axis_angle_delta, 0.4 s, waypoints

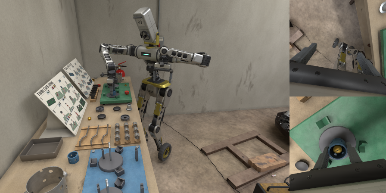R 466 -48 70, -1 0 -100, -82 -57 0, 45. L 291 310 205, 0 0 -100, 27 -96 0, 110. Base. Camera 1240 966 571, -69 -60 -40, -66 75 1

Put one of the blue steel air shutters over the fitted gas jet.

right position: 0.0 0.0 -0.2; rotation: -0.65 0.75 -0.13 0.1; gripper: 6.3
left position: 0.0 0.0 0.0
base: 0.0 0.0 0.0
